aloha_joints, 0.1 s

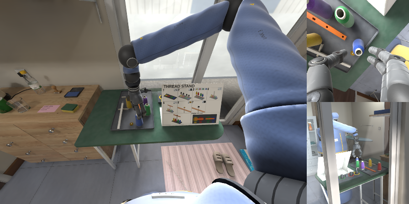R joints 115 22 -110 122 -69 14 -13, 596 -5 138, 0 0 -100, -93 -37 0, 60, tips 0 -42 177, 15 40 178, -15 40 178. Torso joints 616. Base. Camera 137 -20 638, 72 -14 -68, -19 -98 0
[2.000, 0.382, -1.916, 2.136, -1.207, 0.241, -0.219, 0.39, 0.000, -0.042, 0.177, 0.015, 0.040, 0.178, -0.015, 0.040, 0.178, 0.616, 0.000, 0.000, 0.000]

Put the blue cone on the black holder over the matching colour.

[1.965, 0.374, -1.943, 2.136, -1.188, 0.192, -0.219, 0.39, 0.000, -0.042, 0.177, 0.015, 0.041, 0.178, -0.015, 0.040, 0.178, 0.616, 0.000, 0.000, 0.000]
